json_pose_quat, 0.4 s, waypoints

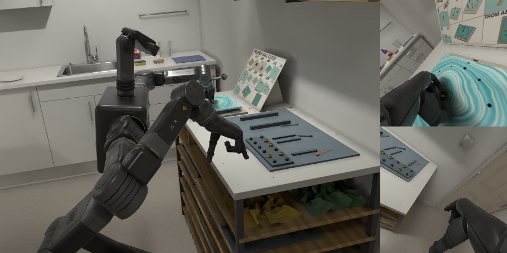R 339 -337 186, 0 0 -100, 100 0 0, 65, tips 15 -9 124, 15 99 126, 7 44 74, -10 40 66, -21 39 60. L 424 653 36, 1 0 -100, -27 -96 0, 14, tips 17 -26 106, 17 -67 108, 7 -44 74, -10 -39 65, -22 -40 58. Base. Camera 181 -1267 645, 5 93 -36, 99 -9 -7
{"right": {"position": [0.339, -0.337, 0.186], "rotation": [0.002, -0.707, -0.707, -0.001], "gripper": 0.065, "thumb": [0.015, -0.009, 0.124], "index": [0.015, 0.099, 0.126], "middle": [0.007, 0.044, 0.074], "ring": [-0.010, 0.040, 0.066], "little": [-0.021, 0.039, 0.060]}, "left": {"position": [0.424, 0.653, 0.036], "rotation": [0.001, -0.991, 0.134, -0.004], "gripper": 0.014, "thumb": [0.017, -0.026, 0.106], "index": [0.017, -0.067, 0.108], "middle": [0.007, -0.044, 0.074], "ring": [-0.010, -0.039, 0.065], "little": [-0.022, -0.040, 0.058]}, "base": [0.000, 0.000, 0.000]}

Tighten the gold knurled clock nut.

{"right": {"position": [0.339, -0.338, 0.186], "index": [0.015, 0.103, 0.125], "ring": [-0.010, 0.040, 0.065]}, "left": {"position": [0.424, 0.650, 0.036], "rotation": [0.002, -0.963, -0.271, -0.001], "ring": [-0.010, -0.040, 0.066]}}
